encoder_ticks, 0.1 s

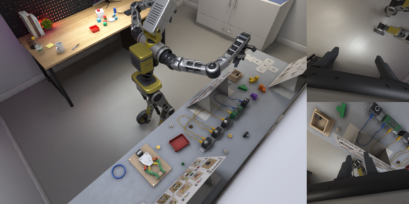R joints 121 70 -100 79 -83 110 44, 423 -473 343, 0 0 -100, -57 -82 0, 31. L joints 118 60 -91 111 112 -107 -25, 371 259 348, 0 0 -100, -98 -18 0, 95. Torso joints 437. Base. Camera -653 -1060 1303, 33 53 -78, 82 -58 -5
3425,2848,905,2945,1102,3302,2546,31,3389,2732,1018,3313,3324,835,1759,95,437,0,0,2048

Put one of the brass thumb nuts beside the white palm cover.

3426,2849,905,2946,1102,3304,2546,31,3390,2732,1019,3316,3324,836,1762,95,437,41,-2,1967
